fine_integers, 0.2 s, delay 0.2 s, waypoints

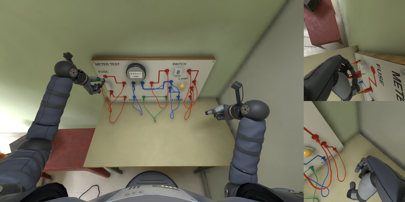R 449 -292 191, 24 66 -71, 50 -71 -50, 17, tips 17 24 107, 17 69 108, 7 43 74, -10 40 66, -22 39 60. L 605 273 248, 54 -66 -53, 1 -62 79, 1, tips 17 -34 107, 18 -56 109, 7 -44 65, -10 -43 58, -21 -41 53. Base. Head 0 52. Camera 126 0 695, 62 0 -78, 0 -100 0
44947,-29174,19119,-23683,-5344,-5335,1701,1704,2431,10679,1705,6918,10800,650,4346,7370,-991,3991,6624,-2171,3890,5971,60492,27309,24789,21674,3232,6301,144,1724,-3377,10658,1845,-5605,10864,653,-4436,6483,-975,-4262,5823,-2132,-4110,5290,0,0,0,3,9007

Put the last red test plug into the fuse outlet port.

44993,-29112,19146,-23688,-5342,-5310,1724,1706,2384,10691,1720,6922,10806,651,4368,7298,-999,4059,6534,-2195,3996,5842,61846,27450,24966,21632,3925,6380,26,1740,-3775,10454,1960,-5074,10577,653,-4440,6501,-994,-4238,5770,-2176,-4104,5303,-3,0,1,-7,9010
